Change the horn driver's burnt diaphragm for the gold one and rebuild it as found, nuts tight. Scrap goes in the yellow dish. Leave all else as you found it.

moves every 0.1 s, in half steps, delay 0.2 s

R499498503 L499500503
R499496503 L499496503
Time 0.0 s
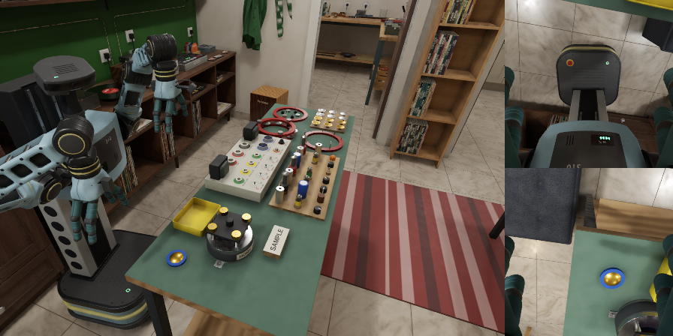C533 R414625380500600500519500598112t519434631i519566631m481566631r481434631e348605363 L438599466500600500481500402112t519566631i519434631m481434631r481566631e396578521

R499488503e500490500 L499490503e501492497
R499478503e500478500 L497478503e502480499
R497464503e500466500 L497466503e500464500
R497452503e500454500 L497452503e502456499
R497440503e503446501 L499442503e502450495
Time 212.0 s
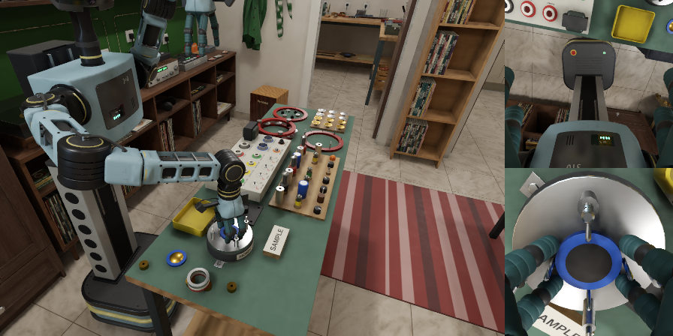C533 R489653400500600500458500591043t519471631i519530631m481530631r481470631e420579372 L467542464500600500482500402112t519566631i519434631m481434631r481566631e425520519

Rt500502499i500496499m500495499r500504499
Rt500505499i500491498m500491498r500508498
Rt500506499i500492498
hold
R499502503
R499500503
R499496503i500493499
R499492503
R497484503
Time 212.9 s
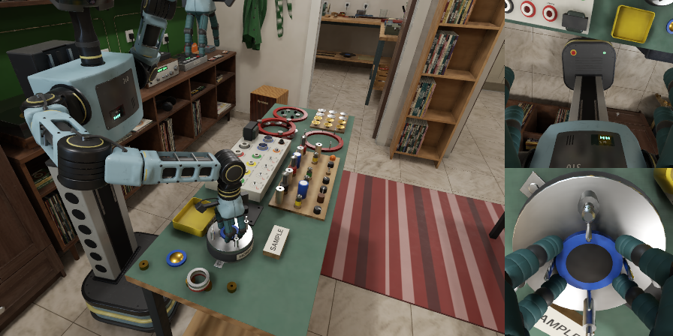C533 R489653400500600500458500591039t519473631i519528631m481528631r481473631e420579372 L467542464500600500482500402112t519566631i519434631m481434631r481566631e425520519

R497474503
R496464501
R498456501
R498450501e497476499
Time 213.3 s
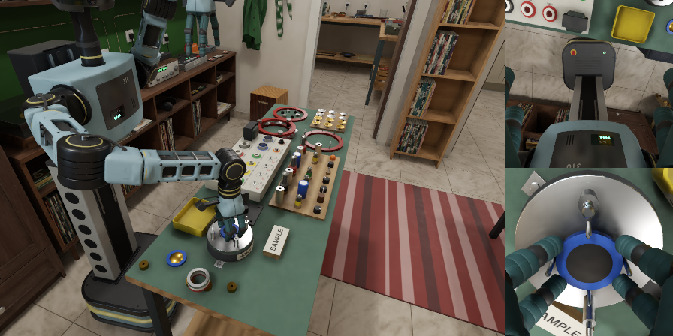C533 R489651400500600500458500591039t519473631i519528631m481528631r481473631e420577371 L467542464500600500482500402112t519566631i519434631m481434631r481566631e425520519

R499448503e498474501
R499446503
R497456503
hold
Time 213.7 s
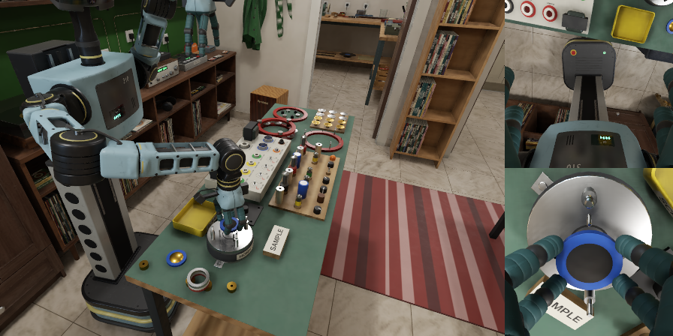C533 R489643400500600500458500591039t519473631i519528631m481528631r481473631e419573371 L467542464500600500482500402112t519566631i519434631m481434631r481566631e425520519

R499486503
hold
hold
hold
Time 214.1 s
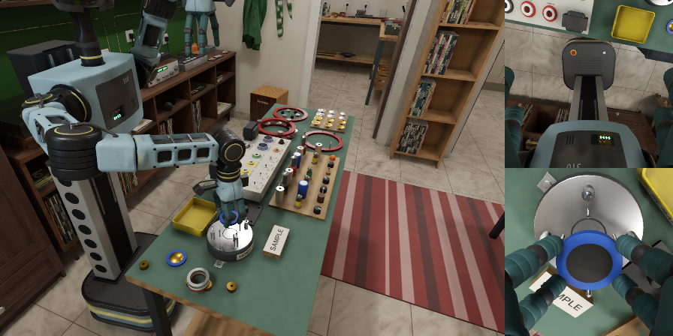C533 R488639400500600500458500591039t519473631i519528631m481528631r481473631e419572371 L467542464500600500482500402112t519566631i519434631m481434631r481566631e425520519

R487488511498474501500
R474478522497446499500
R456474539499414498500
R441480550500392500500
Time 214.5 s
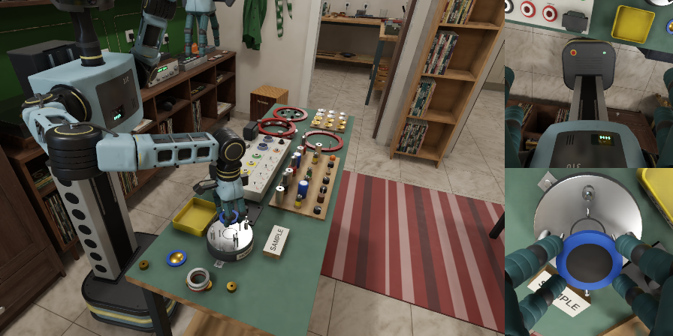C533 R487637401500600500448500586039t519473631i519528631m481528631r481473631e418571370 L467542464500600500482500402112t519566631i519434631m481434631r481566631e425520519

R433488557500378500500
R428496559499372503500
R428504561501372502500e488498491
R426512562501370502500
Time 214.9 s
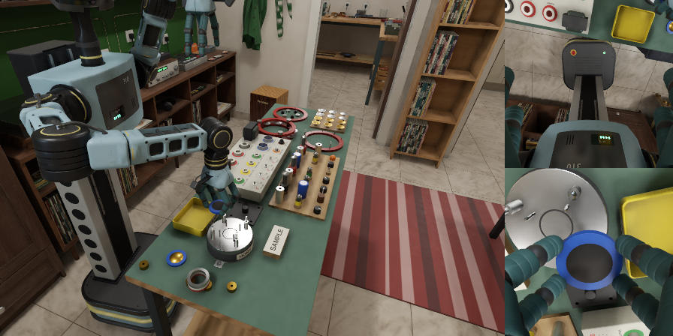C533 R478635409501600500407501538039t519473631i519528631m481528631r481473631e414571367 L467542464500600500482500402112t519566631i519434631m481434631r481566631e425520519

R428520561501370502500
R429528559500370500500
R434540555500370500500
R443550550500372500500e504516501
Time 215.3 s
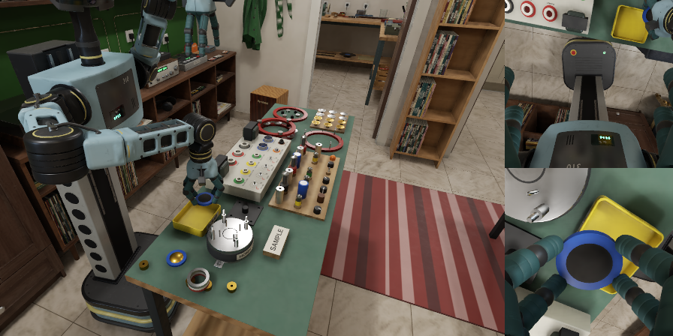C533 R466638419500600500406500465039t519473631i519528631m481528631r481473631e413572366 L467542464500600500482500402112t519566631i519434631m481434631r481566631e425520519

R456560539501380502500e511518507
R469558526501396502500
R484542514501430502500
R490522508
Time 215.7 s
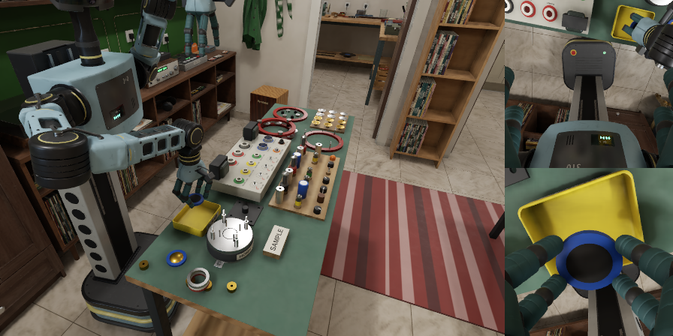C533 R458647426500600500449500414039t519473631i519528631m481528631r481473631e414574366 L467542464500600500482500402112t519566631i519434631m481434631r481566631e425520519

hold
hold
hold
hold
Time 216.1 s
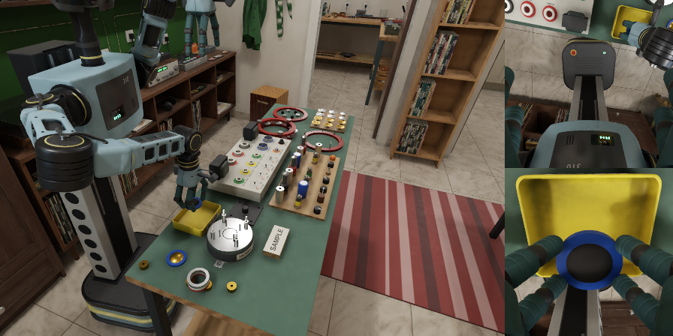C533 R457650427500600500464500407039t519473631i519528631m481528631r481473631e414576367 L467542464500600500482500402112t519566631i519434631m481434631r481566631e425520518

R498516501500498500500
R498534501500496500500
R498552501
R500558500499498498500
R499554503499498498500
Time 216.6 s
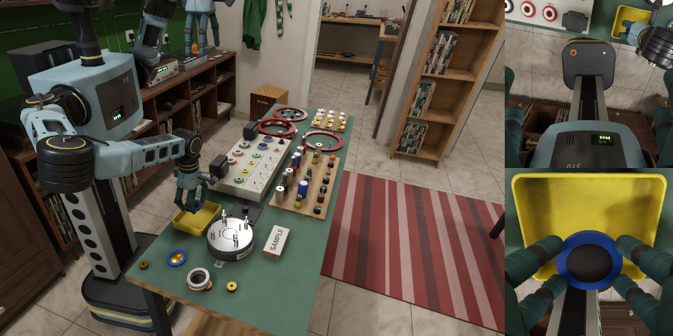C533 R457654426500600500465500406039t519473631i519528631m481528631r481473631e415578367 L467542464500600500482500402112t519566631i519434631m481434631r481566631e425520518

R499544503
R499530503
R499518503
R498512501
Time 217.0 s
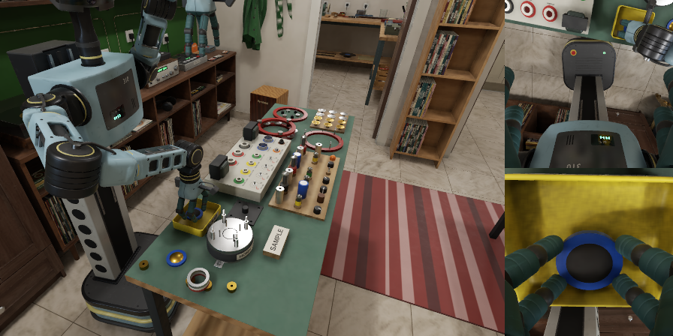C533 R457662426500600500466500406039t519473631i519528631m481528631r481473631e416581368 L467542464500600500482500402112t519566631i519434631m481434631r481566631e425520518

R498510501
hold
hold
R499500503
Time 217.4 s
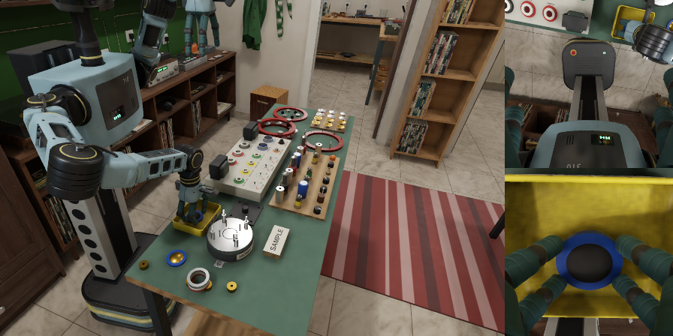C533 R457664426500600500466500406039t519473631i519528631m481528631r481473631e416582368 L467542464500600500482500402112t519566631i519434631m481434631r481566631e425520518

hold
hold
Rt500502500i500496500m500496500r500504500
Rt500501500i500501500m500501500r500501500
Rt500498500i500502500m500502500r500498500
Rt500497500i500503500m500503500r500497500
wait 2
Rt500498500r500498500
hold
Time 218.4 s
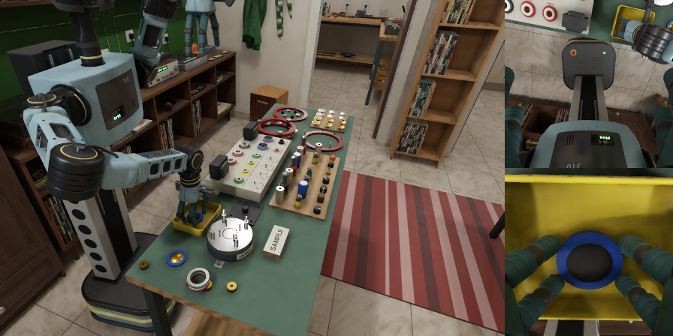C533 R458665426500600500466500406046t519469631i519531631m481531631r481469631e416582368 L467542464500600500482500402112t519566631i519434631m481434631r481566631e425520518

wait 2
R498486501
R498468501
R497446492
R495432479
R491436450t500498500i500503500m500503500r500498500
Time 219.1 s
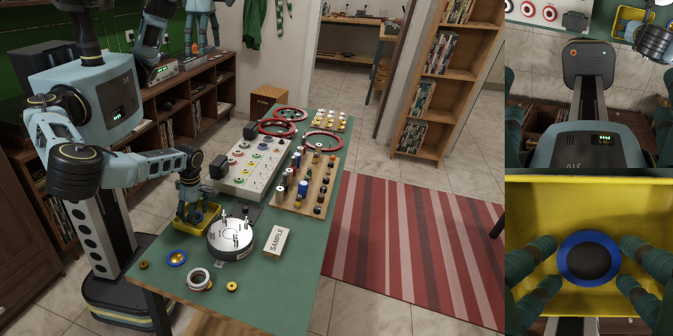C533 R457662426500600500466500406047t519468631i519531631m481531631r481468631e415581367 L467542464500600500482500402112t519566631i519434631m481434631r481566631e425520518

R486452418e432478456
R483472391m500502500r500498500e418486453
R482488377i500501500
R481498373
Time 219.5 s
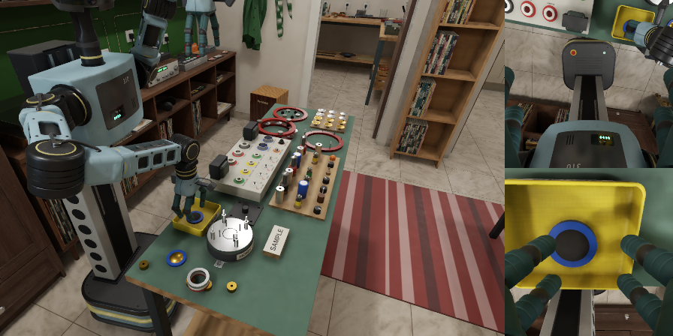C533 R456652417501600500466501406051t519467631i519533631m481533631r481467631e405577361 L467542464500600500482500402112t519566631i519434631m481434631r481566631e425520518

R482506375
R482516390
R485526408
R488528436
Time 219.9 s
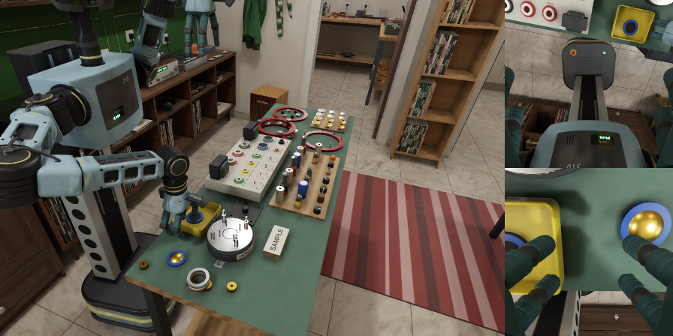C533 R453652397501600501466501406051t519466631i519534631m481534631r481467631e390578355 L467542464500600500482500402112t519566631i519434631m481434631r481566631e425520519

hold
hold
R497500499
hold
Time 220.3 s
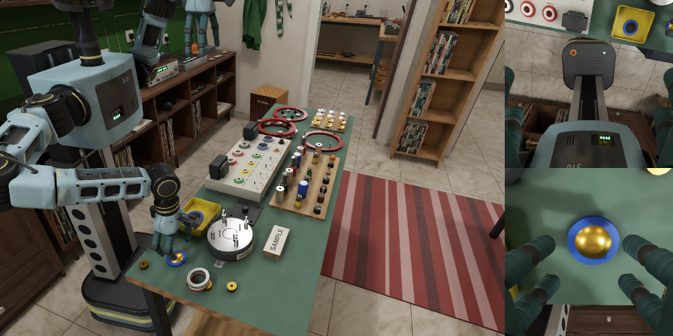C533 R452656386500600501466501406051t519466631i519534631m481534631r481467631e386579354 L467542464500600500482500402112t519566631i519434631m481434631r481566631e425520519

hold
R498516501
R501532502
R501544502
R499542503
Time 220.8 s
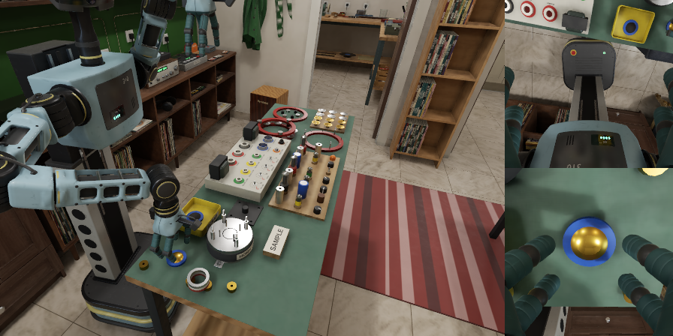C533 R451657386500600500466501406051t519466631i519534631m481534631r481467631e386580354 L467542464500600500482500402112t519566631i519434631m481434631r481566631e425520519

R499532503
R499522503
R499516503
R499512503
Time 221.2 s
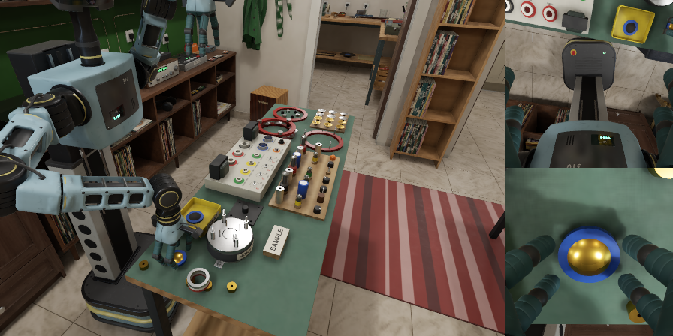C533 R452664386500600500466500406051t519466631i519534631m481534631r481467631e388581354 L467542464500600500482500402112t519566631i519434631m481434631r481566631e425520519

R498508501
R498506501
hold
hold
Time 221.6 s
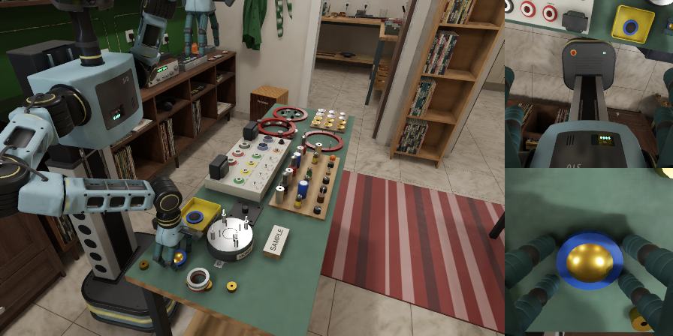C533 R452666386500600500466500406051t519466631i519534631m481534631r481467631e388581354 L467542464500600500482500402112t519566631i519434631m481434631r481566631e425520519

Rt500505500i500495500m500495500r500505500
hold
hold
Rt500505500i500495500m500495500r500505500
Rt500505500i500495500
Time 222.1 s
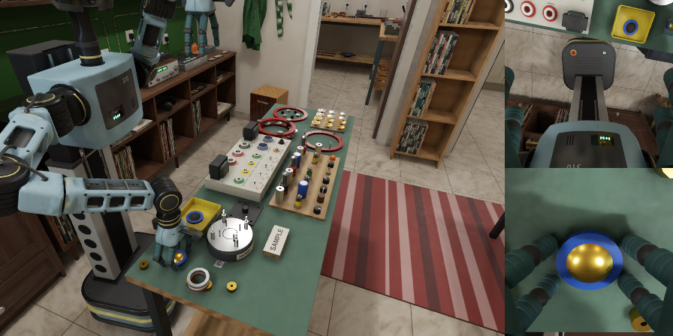C533 R452666386500600500466500406047t519470631i519532631m481532631r481468631e388581354 L467542464500600500482500402112t519566631i519434631m481434631r481566631e425520518

Rt500505500m500500501r500505500
Rt500502500i500495500m500501500
Rt500499500i500499500r500505500
Rr500505500
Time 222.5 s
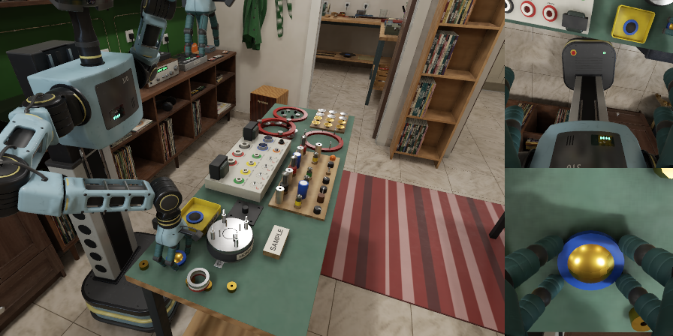C533 R452666386500600500466500406041t519473631i519531631m481532631r481471631e388581354 L467542464500600500482500402112t519566631i519434631m481434631r481566631e425520518

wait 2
Ri500499500r500505500
hold
Ri500499500
Rt500503499i500495499m500495499r500505499
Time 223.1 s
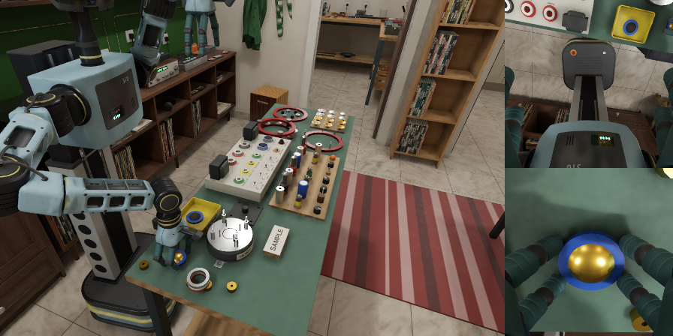C533 R452666386501600501466501406043t519472631i519531631m481532631r481472631e388581354 L467542464500600500482500402112t519566631i519434631m481434631r481566631e425520518

R496506501498500501500t500506499i500491499m500491499r500509498
hold
hold
R498504501
R498502501
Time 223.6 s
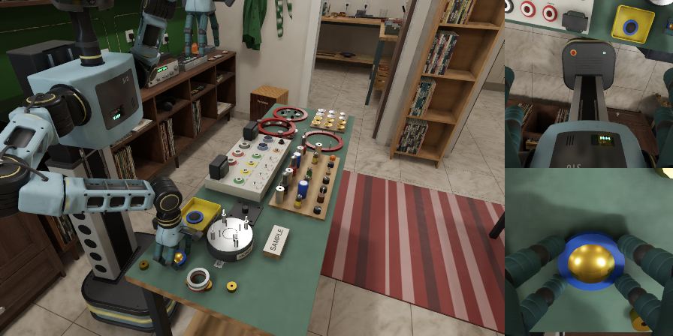C533 R452666386500600500466500406039t519474631i519530631m481530631r481473631e388581354 L467542464500600500482500402112t519566631i519434631m481434631r481566631e425520518

R498500501
R498498501
R498492501
R498486501
R497474503
R497466503
R497466503
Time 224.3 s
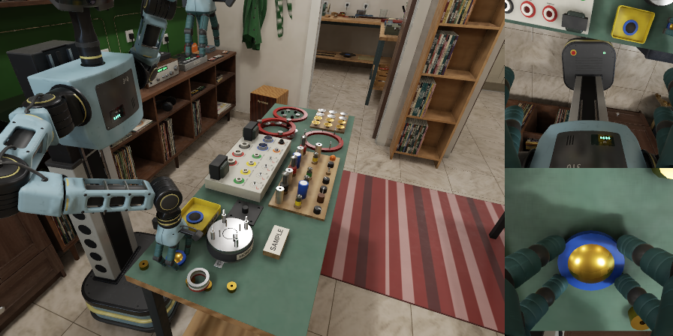C533 R452665386500600500466500406039t519474631i519530631m481530631r481474631e388581354 L467542464500600500482500402112t519566631i519434631m481434631r481566631e425520519

hold
hold
R499496503
hold
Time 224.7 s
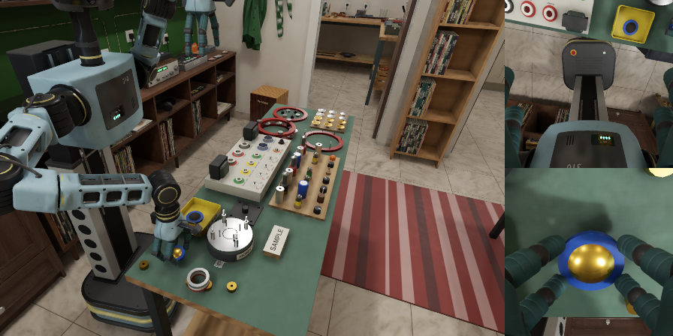C533 R452660386500600500466500406039t519474631i519530631m481530631r481474631e386580354 L467542464500600500482500402112t519566631i519434631m481434631r481566631e425520519

hold
R501480502500492500500
R503460503500484500500e497486497
R508434506500474500500e498482501
R516416509500468500500e505478502
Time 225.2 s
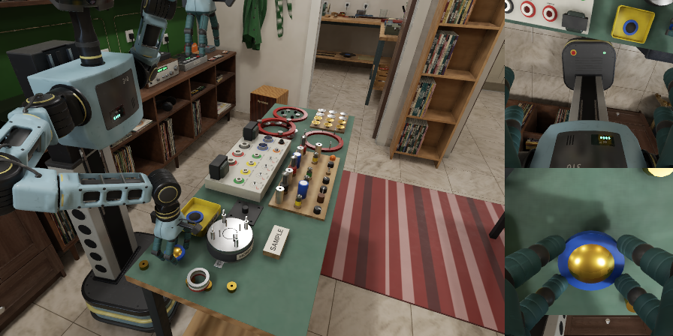C533 R452659386500600500468500405039t519474631i519530631m481530631r481474631e386580354 L467542464500600500482500402112t519566631i519434631m481434631r481566631e425520519

R533406516500462500500e524472507
R552404522500456500500
R574414531500452500500
R589430537500452500500
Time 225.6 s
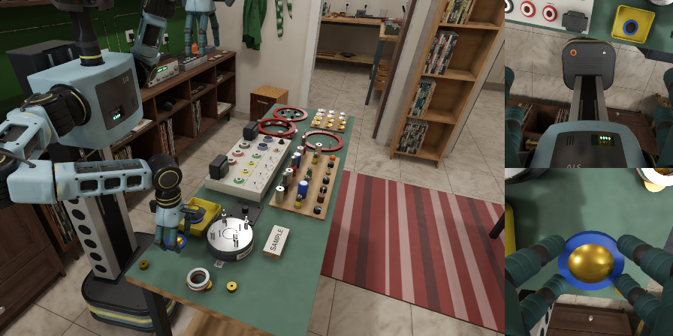C533 R455646387501600500486500401039t519474631i519530631m481530631r481474631e389575354 L467542464500600500482500402112t519566631i519434631m481434631r481566631e425520519

R600450543500452500500
R605470546500452500500
R603490546500454500500
R597506542499458498500
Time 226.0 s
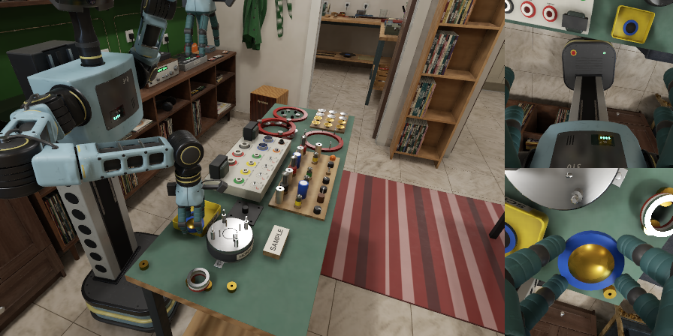C533 R470635393500600500513500401039t519474631i519530631m481530631r481474631e404571360 L467542464500600500482500402112t519566631i519434631m481434631r481566631e425520519

R578520534499464498500
R558528526499470498500
R533524516499480498500
hold
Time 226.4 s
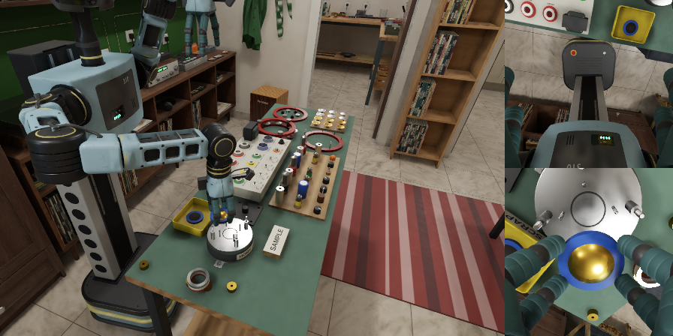C533 R485635399499600500536501407039t519474631i519530631m481530631r481474631e417572369 L467542464500600500482500402112t519566631i519434631m481434631r481566631e425520519

hold
hold
hold
hold
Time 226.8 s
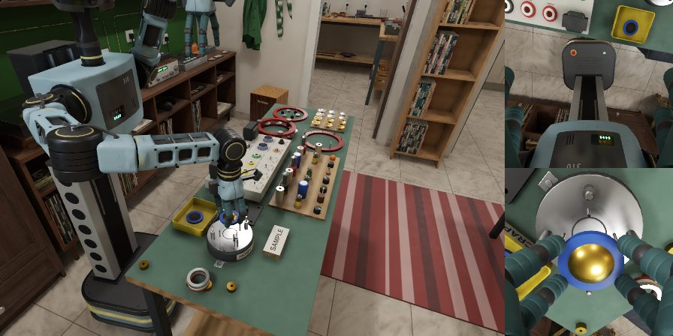C533 R489638400499600500542501409039t519474631i519530631m481530631r481474631e419573371 L467542464500600500482500402112t519566631i519434631m481434631r481566631e425520519

R499514504
R499530504
R499540504
R499540504499500498500
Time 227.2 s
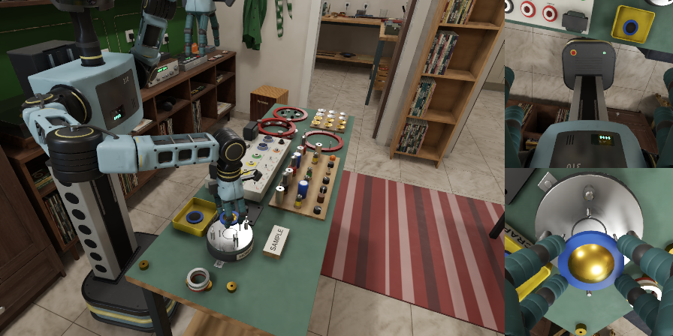C533 R489640400500600500542500409039t519474631i519530631m481530631r481474631e419574371 L467542464500600500482500402112t519566631i519434631m481434631r481566631e425520519

R497532503
R497524503
R496516501
R498514501
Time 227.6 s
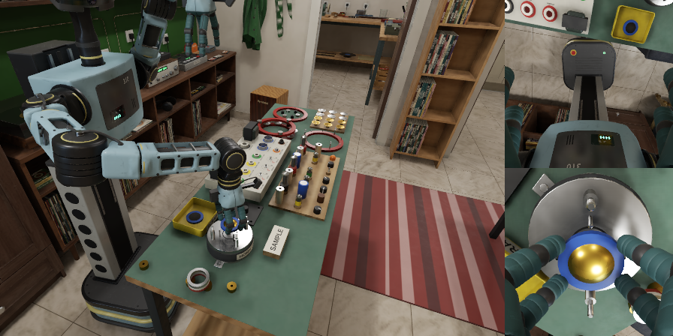C533 R489646401500600500542500409039t519474631i519530631m481530631r481474631e419576371 L467542464500600500482500402112t519566631i519434631m481434631r481566631e425520519

R499514503
R499514503
R499514503
R499514503
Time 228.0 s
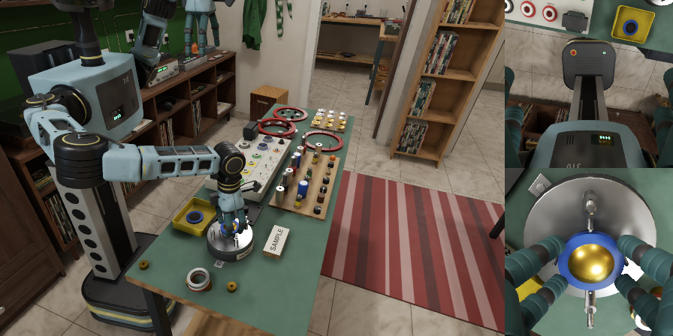C533 R489649400500600500542500409039t519474631i519529631m481530631r481474631e420577371 L467542464500600500482500402112t519566631i519434631m481434631r481566631e425520519

R499514503
R499512503
R498512501
R498512501
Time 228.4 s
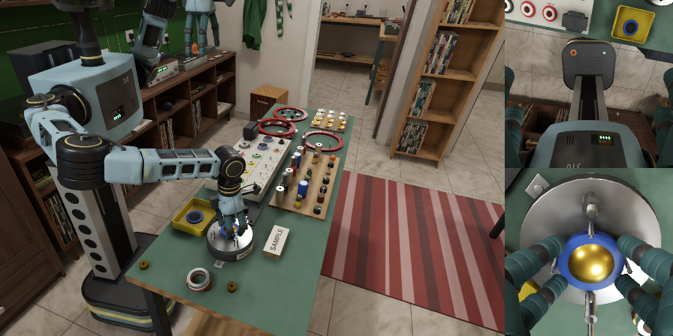C533 R489651400500600500542500409039t519474631i519529631m481530631r481474631e420578371 L467542464500600500482500402112t519566631i519434631m481434631r481566631e425520519

R499510503
hold
hold
hold
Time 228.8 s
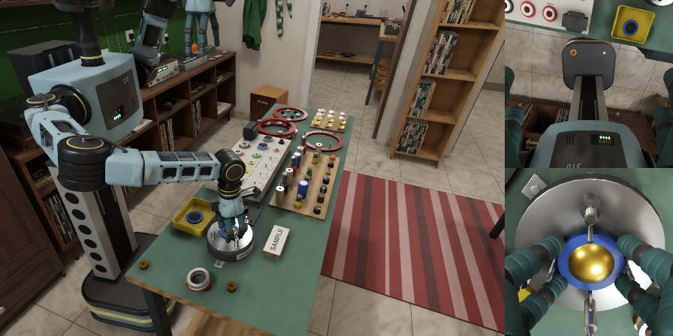C533 R489653400500600500542500409039t519474631i519529631m481530631r481474631e420579372 L467542464500600500482500402112t519566631i519434631m481434631r481566631e425520519

Rt500502499i500496499m500496499r500503499
Rt500499500i500499500m500499500r500499500
Rt500498500i500502500m500502500r500498500
Rt500496500i500504500m500504500r500496500
Rt500493500i500506500m500506500r500494500
Rm500506500r500494500
Ri500503500m500501500
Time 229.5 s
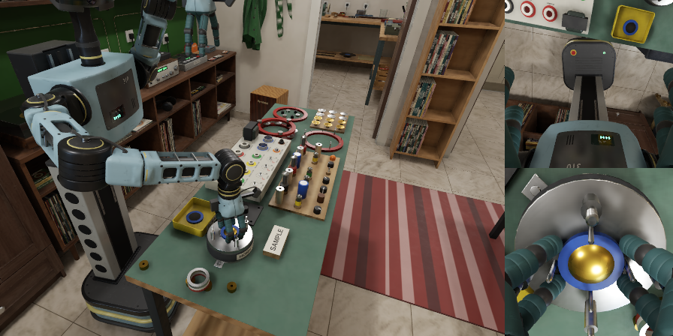C533 R489653401500600500542500409047t519470631i519533631m481534631r481470631e420579372 L467542464500600500482500402112t519566631i519434631m481434631r481566631e425520519

R496498501i500501500m500498500
hold
hold
R498486501i500499500
R499466503e500484500
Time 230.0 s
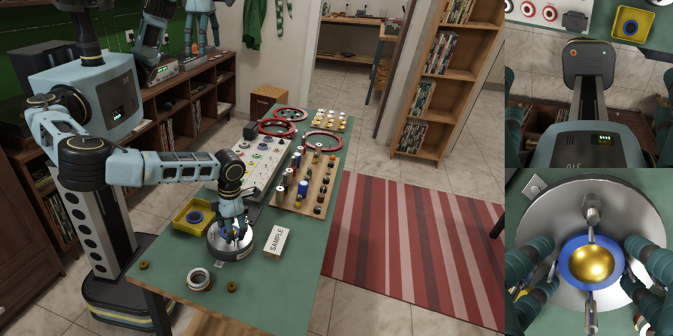C533 R489653401500600500542500409053t519466631i519535631m481534631r481466631e420579371 L467542464500600500482500402112t519566631i519434631m481434631r481566631e425520519

R498440501500502500500e497470499
R497418499500504500500i500499500
R486412479500512500500
R471422449500526500500
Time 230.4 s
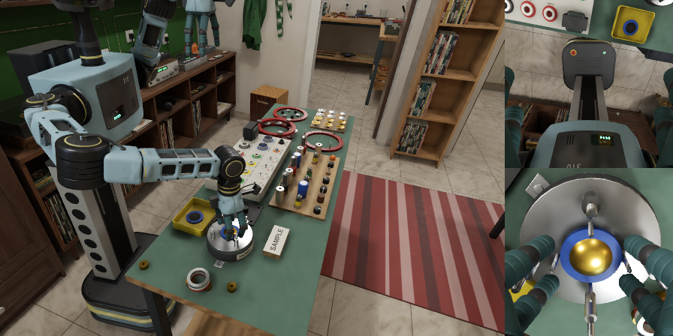C533 R489647400501600500542500409053t519466631i519535631m481534631r481466631e419575371 L467542464500600500482500402112t519566631i519434631m481434631r481566631e425520519

R456444416500538500500
R444468395501544502500
R441492387501546502500
R441514387499548503500
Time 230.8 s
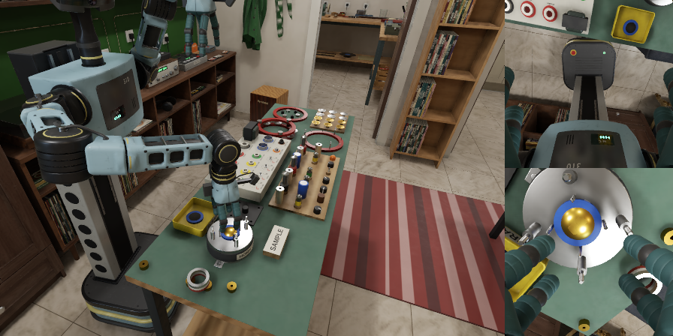C533 R484636392501600500528500404052t519466631i519535631m481534631r481466631e410572364 L467542464500600500482500402112t519566631i519434631m481434631r481566631e425520518

R447538396498546501500
R452562411498546501500
R462576435498542501500
R475582458498536501500e487518494
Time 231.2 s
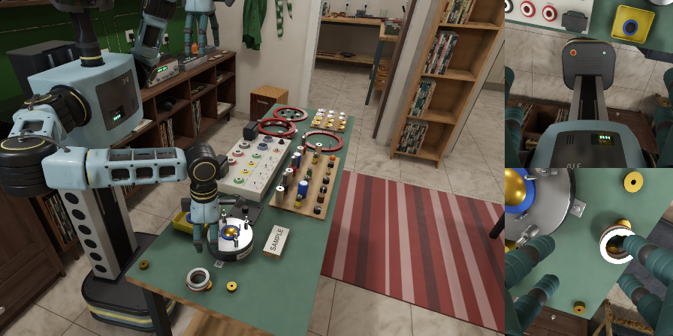C533 R475638373500600500502500400052t519466631i519535631m481534631r481466631e399575358 L467542464500600500482500402112t519566631i519434631m481434631r481566631e425520518

R486566479500526500500
R493540492500516500500
hold
hold
